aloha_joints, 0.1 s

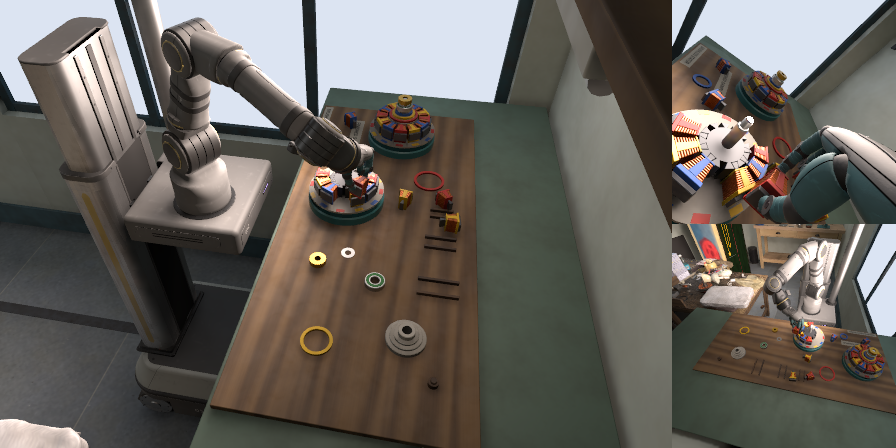R joints 32 11 2 97 46 78 -101, 447 -72 132, 4 15 -99, 51 85 15, 16, tips 13 19 104, 13 59 105, 6 38 52. Torso joints 446. Base. Camera 545 -849 765, -13 71 -69, 98 18 0
[0.552, 0.193, 0.028, 1.698, 0.810, 1.369, -1.764, 0.20, 0.013, 0.019, 0.104, 0.013, 0.059, 0.105, 0.006, 0.038, 0.052, 0.446, 0.000, 0.000, 0.000]

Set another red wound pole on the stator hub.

[0.617, 0.291, 0.108, 1.590, 0.758, 1.671, -2.045, 0.01, 0.014, 0.036, 0.100, 0.015, 0.042, 0.101, 0.006, 0.038, 0.052, 0.447, 0.000, 0.000, 0.000]
